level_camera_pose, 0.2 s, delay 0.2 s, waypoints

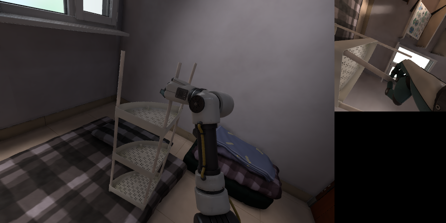R 73 218 570, -1 29 96, -100 -5 0, 0, tips 17 36 105, 19 58 106, 7 44 66, -9 40 59, -21 39 54. Base. Head -28 2. Camera 1062, 11 47 88, 97 -23 0
R518555393499529596400495500000t500500500i500500500m500500500r500500500l500500500 B500500500 E500500

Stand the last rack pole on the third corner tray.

R518553386499512599400495499000t502515491i503485491m500500501l500501500 B500500499
